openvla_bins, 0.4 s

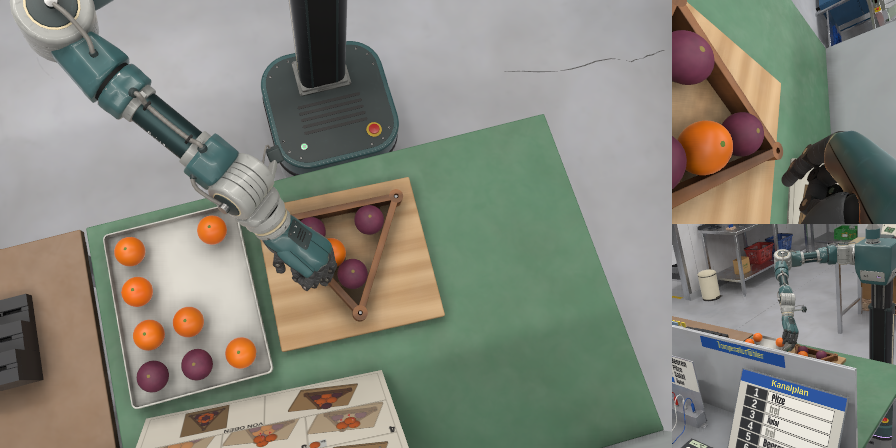R -55 83 996, -14 61 78, 96 27 -4, 39, tips 16 10 124, 15 84 126, 7 44 74, -10 41 66, -21 39 60. Base. Camera 1100, 0 -25 -97

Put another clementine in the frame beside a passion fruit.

98 159 119 118 167 166 104 128 128 128 128 128 128 128 128 128 128 128 128 128 128 128 128 128 128
